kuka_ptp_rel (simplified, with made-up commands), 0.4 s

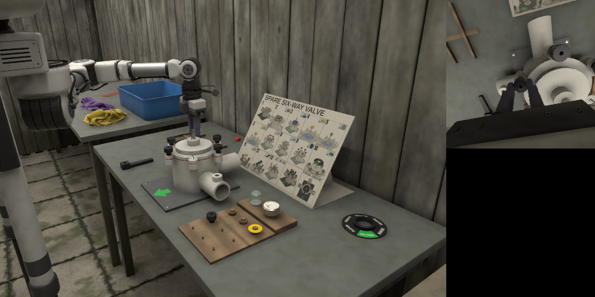R joints -62 94 87 109 86 91 141, 711 59 928, 1 0 -100, -14 -99 0, 26. Torso joints 636. Base. Camera 50 -892 1310, 60 72 -37, 76 -65 -3

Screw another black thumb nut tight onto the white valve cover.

PTP_REL {A1 -0.17, A2 0.04, A3 0.01, A4 0.12, A5 0.15, A6 -0.09, A7 0.07}
GRIP(41.2)
